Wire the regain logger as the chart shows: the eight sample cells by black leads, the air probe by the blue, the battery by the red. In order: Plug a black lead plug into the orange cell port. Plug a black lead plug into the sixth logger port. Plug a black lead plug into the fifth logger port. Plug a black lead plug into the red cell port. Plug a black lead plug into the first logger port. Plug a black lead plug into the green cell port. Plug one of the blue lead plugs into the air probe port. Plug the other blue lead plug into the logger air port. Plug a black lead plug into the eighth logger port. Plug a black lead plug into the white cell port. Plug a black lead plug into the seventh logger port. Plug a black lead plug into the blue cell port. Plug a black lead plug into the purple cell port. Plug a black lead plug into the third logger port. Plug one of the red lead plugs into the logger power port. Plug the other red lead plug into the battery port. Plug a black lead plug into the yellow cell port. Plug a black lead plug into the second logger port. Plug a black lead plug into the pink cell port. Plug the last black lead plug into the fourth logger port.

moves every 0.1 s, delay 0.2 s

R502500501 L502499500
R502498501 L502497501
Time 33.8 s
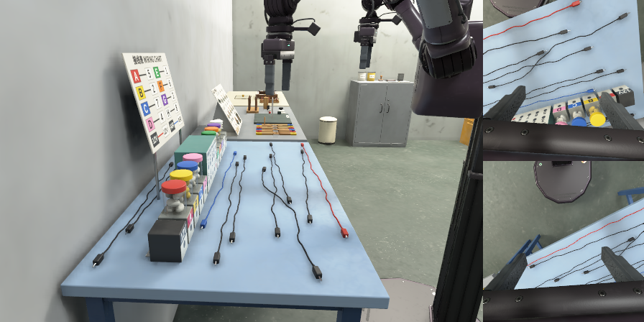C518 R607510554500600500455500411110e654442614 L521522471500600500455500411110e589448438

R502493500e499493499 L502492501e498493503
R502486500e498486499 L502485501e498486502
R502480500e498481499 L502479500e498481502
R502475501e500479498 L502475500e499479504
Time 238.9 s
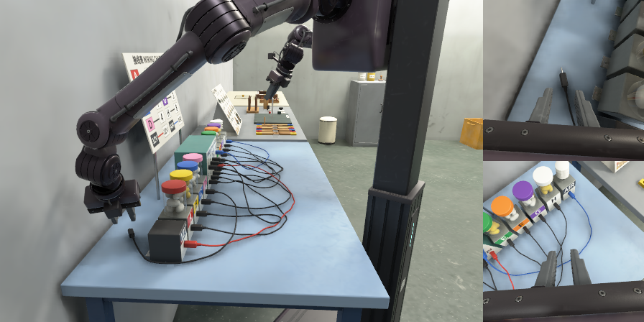C518 R526544608459585534563500577020e625495606 L423595434495584555598493519032e487487403

L501504503
L501509508
L501517514
L500523517
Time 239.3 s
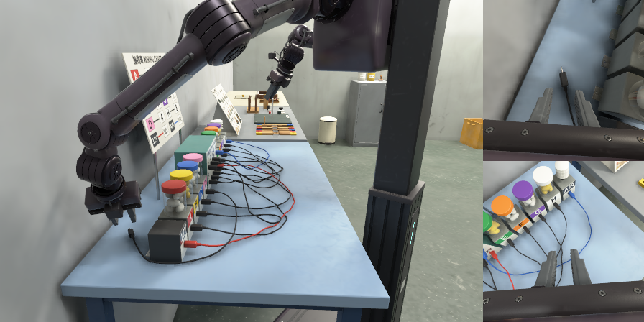C518 R526544608459585534563500577020e625495606 L423597435495584555598493519032e487489404

L500522517
L500518514
L501513509
L501507506500501501500e496504510
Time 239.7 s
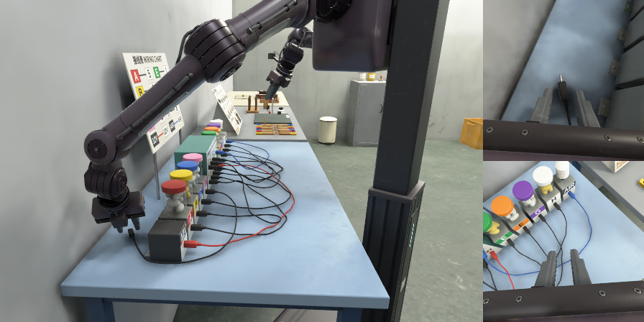C518 R526544608459585534563500577020e625495606 L423607442496584555598493519032e485498413

L502502502
hold
L502499500
L501499501500500500468
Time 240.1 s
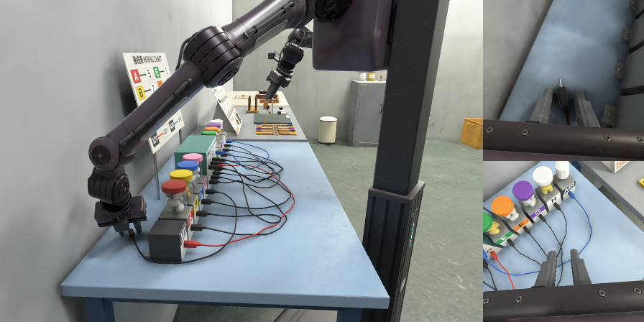C518 R526544608459585534563500577020e625495606 L423610444495583555598493518032e484498415

hold
L502499500
hold
hold
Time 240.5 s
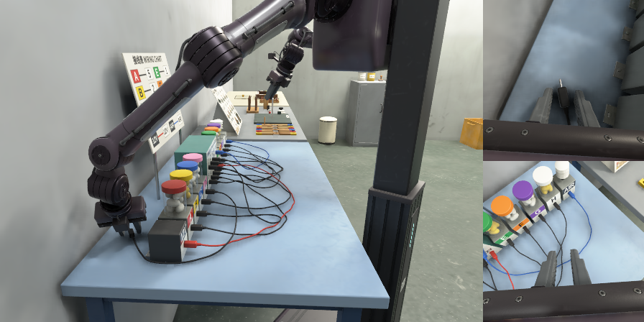C518 R526544608459585534563500577020e625495606 L422610444496583555598493518024e484499415

hold
hold
hold
L502495497
L502489493500499500500
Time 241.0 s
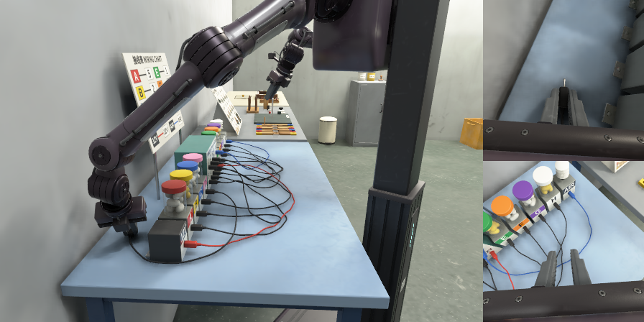C518 R526544608459585534563500577020e625495606 L423610444496583555598493518013e484499415

L503479486500498500500
L505470479500497501500
L505463474499494502500e511457466
L506460472499491503500e506444471
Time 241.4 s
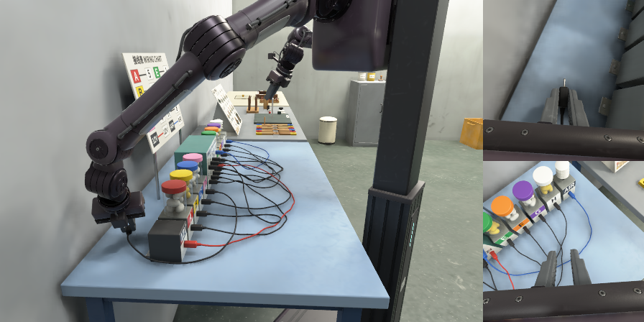C518 R526544608459585534563500577020e625495606 L423602437493584554597494522013e487491405

L510461473500489503500
L514465476500488503500
L520471480500487502500
L526476482500485502500e498459505
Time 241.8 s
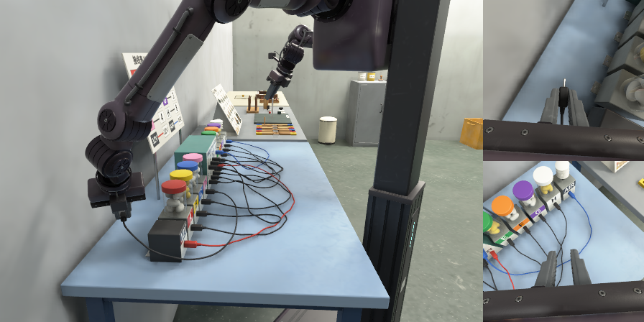C518 R526544608459585534563500577020e625495606 L427586425482584550593498537013e488464397

L534483484500484502500e501468504
L541490487501484501500
L548496490501483500500
L550499493500483501500
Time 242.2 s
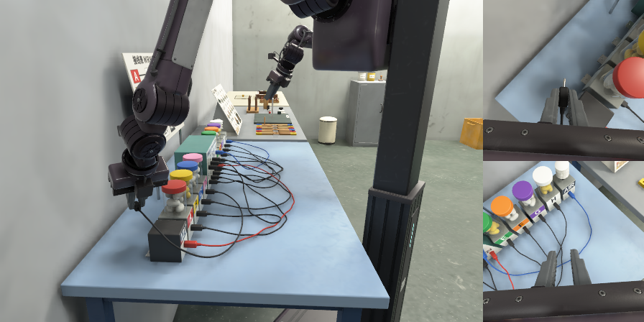C518 R526544608459585534563500577020e625495606 L441578419469584544582500558013e487448400

L552501494500484501500
L552501495500484500500
L550501497500484500500
L546501500500485500500
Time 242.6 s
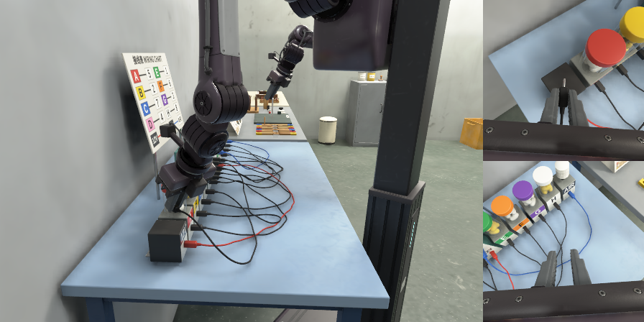C518 R526544608459585534563500577020e625495606 L464578415458584535564500577013e487446400

L540502508500487500500
L533502517500488500500
L523501527500490500500
L515501535500493500500
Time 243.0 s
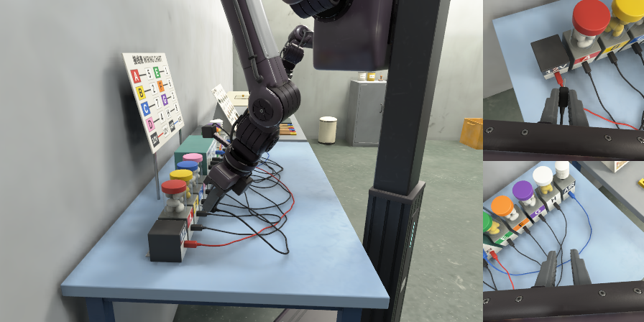C518 R526544608459585534563500577020e625495606 L481579419452584525546500589013e488451398

L508502544500494500500
L504502550500495500500
L502502552500496500500
L501501552500496500500
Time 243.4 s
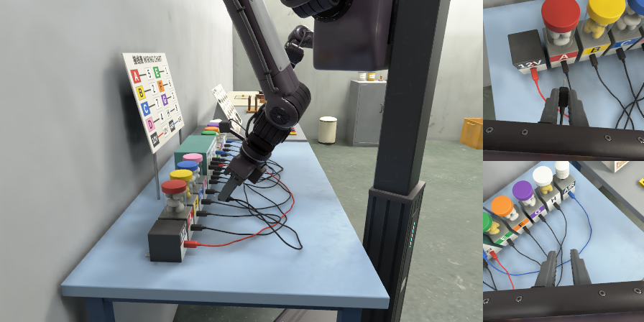C518 R526544608459585534563500577020e625495606 L485580437449584520537500593013e489458396

L500501552501496500500
L500502551501496500500
L501502552500496500500
L501501552500496500500
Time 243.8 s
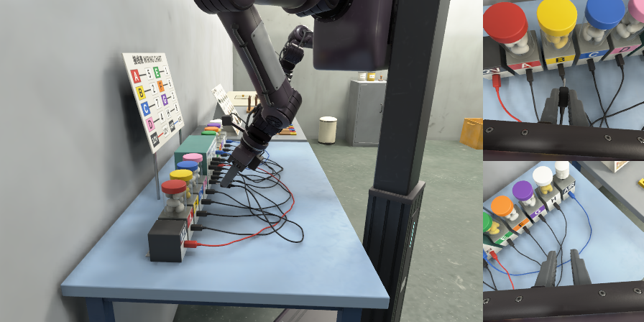C518 R526544608459585534563500577020e625495606 L485581461448584517530500595013e491474396

L501501552500496500500
L501502552500496500500
L501502551500496500500
L501501551500496500500
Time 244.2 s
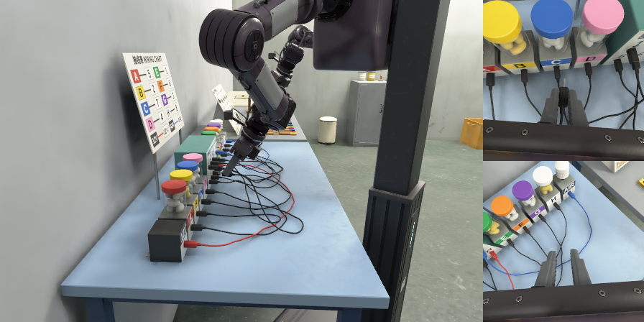C518 R526544608459585534563500577020e625495606 L485582485448584513524500597013e494498404

L501501552500496501500
L501501552500496501500
L501501552501496500500
L502501552501496499500
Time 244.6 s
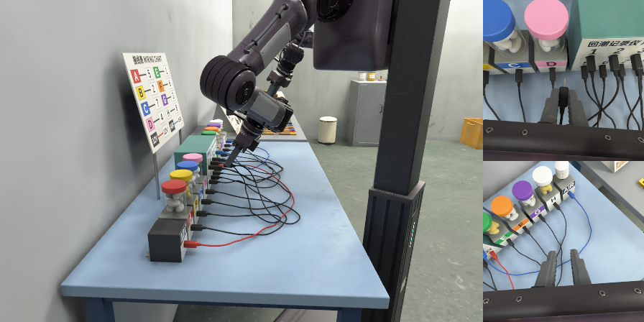C518 R526544609459585534563500577020e625495606 L485583508446584510518501598013e488514428

L501500551500496500500
L501500550500496500500
L500501549501496500500
L498503546501496500500
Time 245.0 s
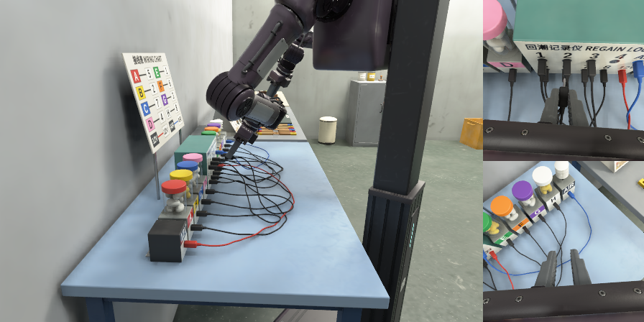C518 R526544609459585534563500577020e625495606 L485584532446584506512501599013e492522449

L493506538501497500500
L490509527501498500500
L489510513
L489509503
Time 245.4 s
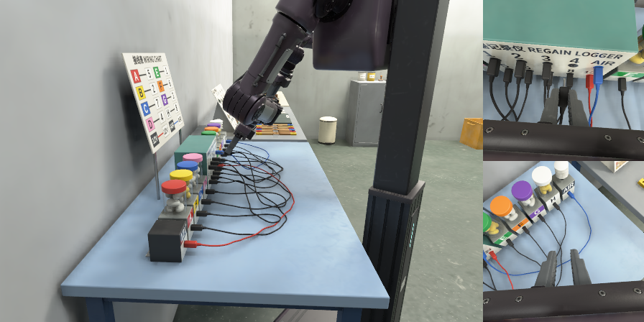C518 R526544609459585534563500577020e625495606 L482587550446584503506500600013e501528463

L493505499
hold
L500500499500500500500
hold
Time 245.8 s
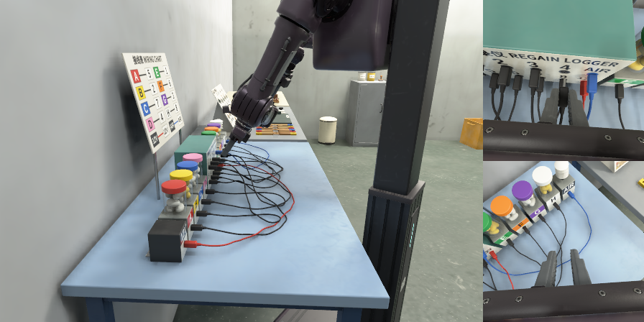C518 R526544609459585534563500577020e625495606 L480589551446584504507500600013e504529464

hold
hold
L498499498
L496499498
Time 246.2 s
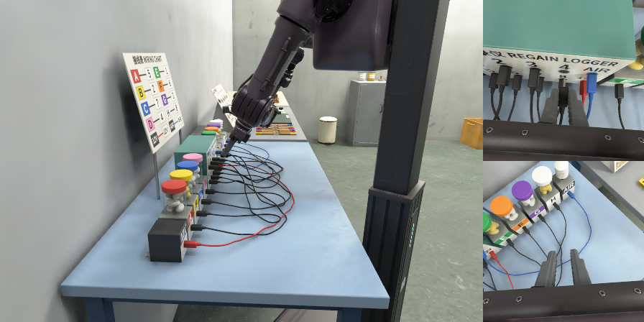C518 R526544609459585534563500577020e625495606 L479590551446584503506500600013e504529464

L495499498
L495499499
L495499499
L495499499
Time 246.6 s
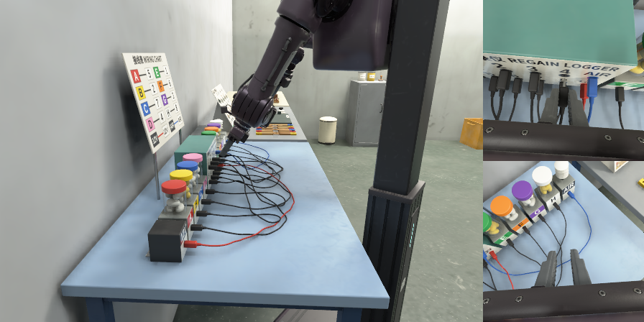C518 R526544609459585534563500577020e625495606 L477589551446584503506500600013e504529464

L495499499
L494498499
L494498500e503502503
L493498500e503502504
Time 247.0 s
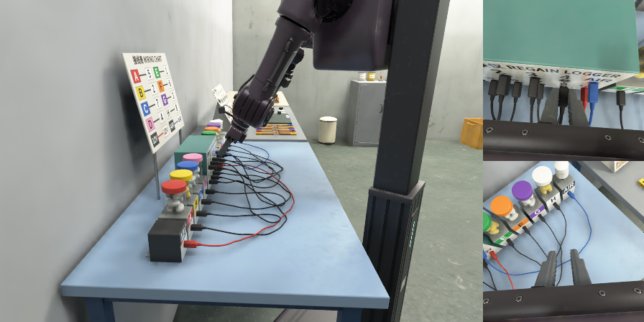C518 R526544609459585534563500577020e625495606 L476590551446584503506500600013e505530463

L493498500
L491498500
L490498500
L489498500
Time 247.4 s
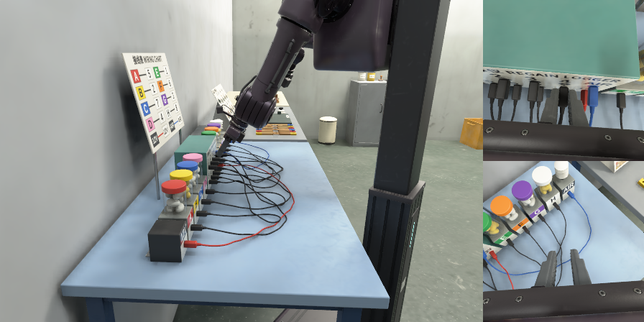C518 R527544609459585534563500577020e625495606 L474590551447585503507501600013e506531464

L490498500
hold
L492498500
L494498500
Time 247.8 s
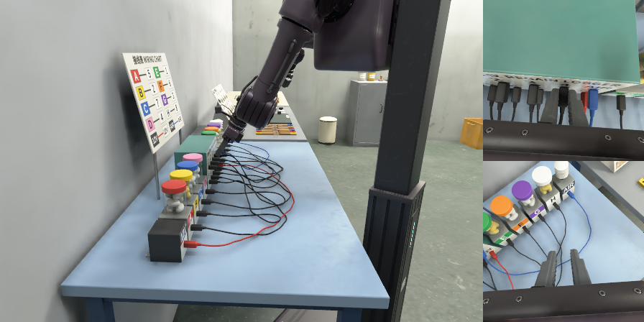C518 R527544609459585534563500577020e625495606 L473590551447585503507501600013e507531464

L496498500
L498498500
L500498499
L502498499
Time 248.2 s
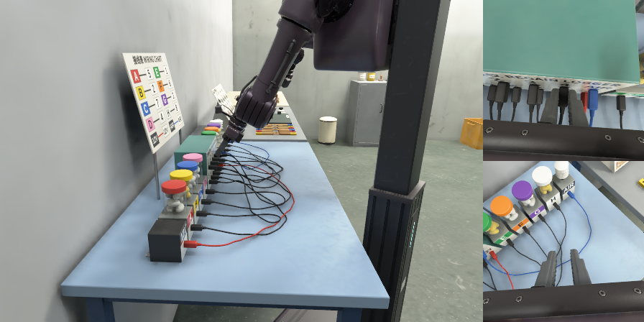C518 R526544609459585534563500577020e625495606 L473590551447585503506501600013e506530464

L503498499
hold
hold
R501499498500500500540 L503498499500500500515
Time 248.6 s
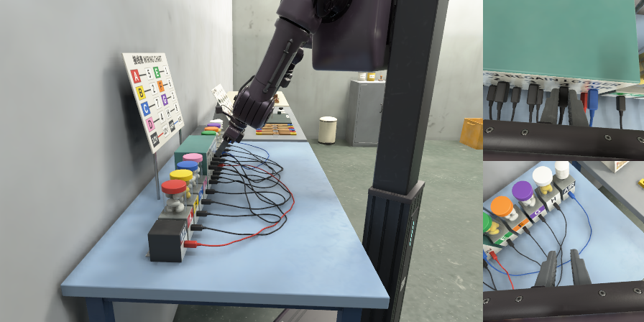C518 R526544609459585534563500577020e625495606 L473590551446584503506500600013e505530464

R501499498500500500540 L503498499500500500512
R501499498500500500540
R501499499500500500540
R501499499500500500540
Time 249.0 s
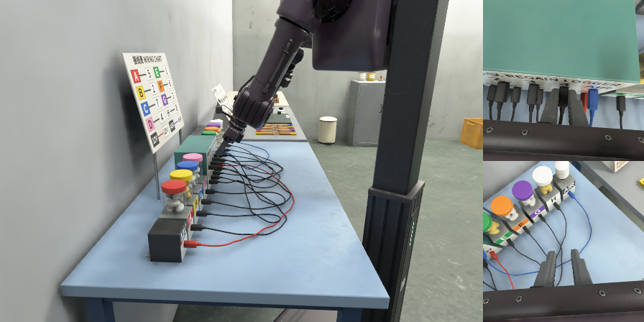C518 R526544609459585534563500577036e625495606 L473590551446584503506500600015e505530464

R501499499500500500540
R500499498500500500535
R499499498
hold
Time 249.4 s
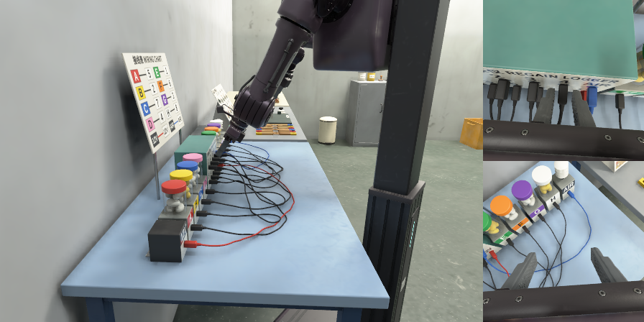C518 R527544609459585533563500577094e625495606 L474589551446584503506500600025e505530464

hold
L502497498
L505492498
L508486496
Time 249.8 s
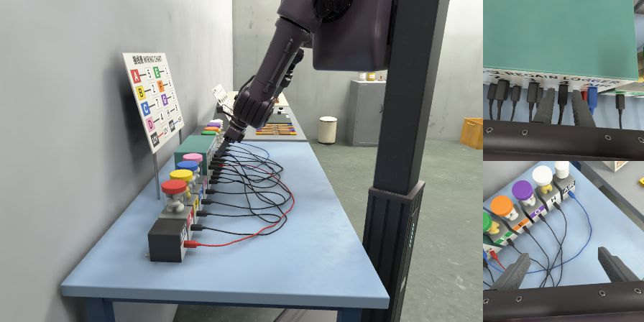C518 R526544609459585533563500577100e625495606 L474589551446584503506500600025e505530464

L511480490500499500500
L512477480500498500540
L510478468500497500540
L507480458500495499540
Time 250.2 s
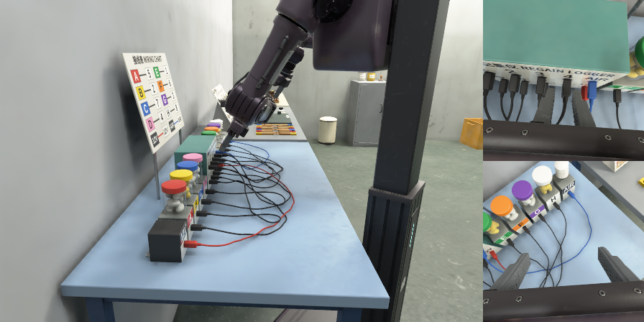C518 R526544609459585533563500577100e625495606 L479581547446584503505500600025e497526461

L505482452500494499540
L504484449500494499540e477478470
L503484448500494499540e480476468
L503484447499494499540e484476465
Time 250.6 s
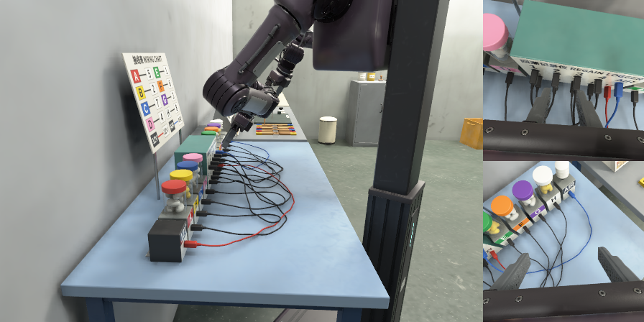C518 R526544608459585533563500577100e625495606 L481573527447585499498499600051e485517448

L504485447499494499534e488475464
L504484448500494499500e492473462
L503484448500494499500e496472461
L503485451500494499500e500473463
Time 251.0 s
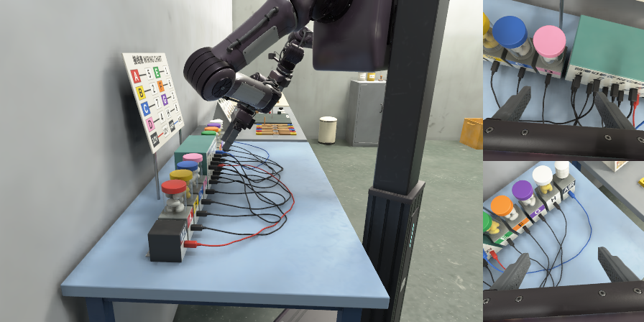C518 R526544609459585533563500577100e625495606 L483566504449586495489499599100e479504431

L504487457500495499500e503475467
L503490466499496499500e504480475
L502493478
L502496488
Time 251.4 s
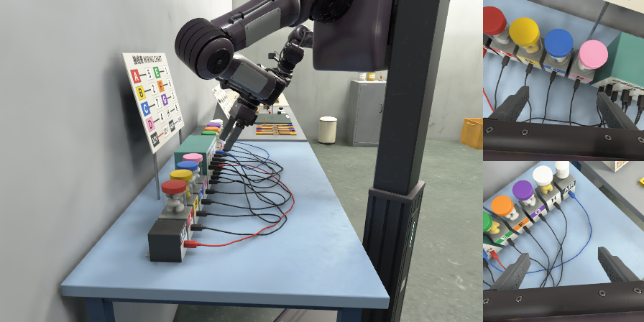C518 R526544608459585534563500577100e625495606 L483561485451587491481500598100e480493416

L502498495500499500500
hold
hold
hold
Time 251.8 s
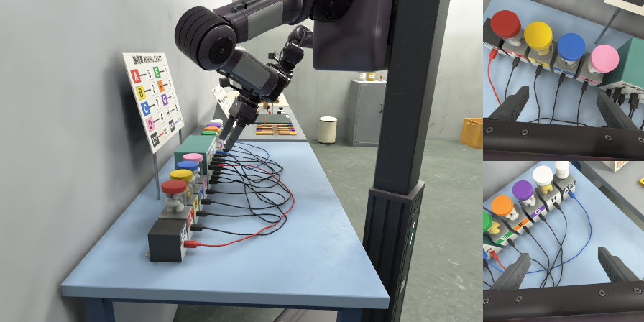C518 R526544609459585533563500577100e625495606 L484560482451587490480500598100e480490413

hold
L500500499
R502499499 L500501499
hold
L501499499
hold
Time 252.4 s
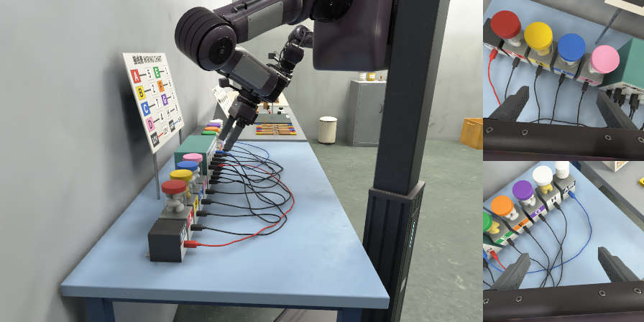C518 R526544608459585534563500577100e625495606 L483560482451587490480500598100e480490413

hold
hold
hold
hold
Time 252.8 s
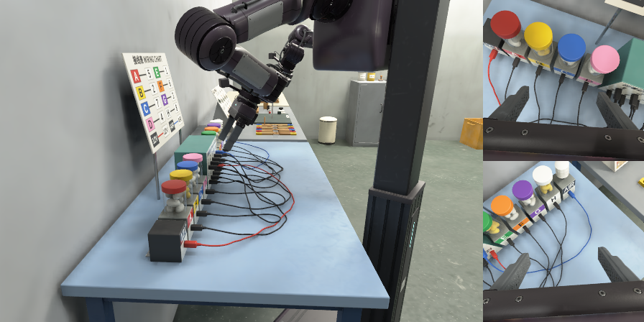C518 R526544608459585534563500577100e625495606 L483560482451587490480500598100e480490413

hold
hold
hold
hold
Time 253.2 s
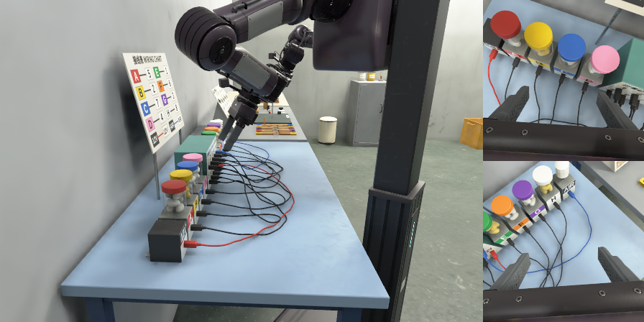C518 R526544608459585534563500577100e625495606 L483560482451587490480500598100e480490413

done
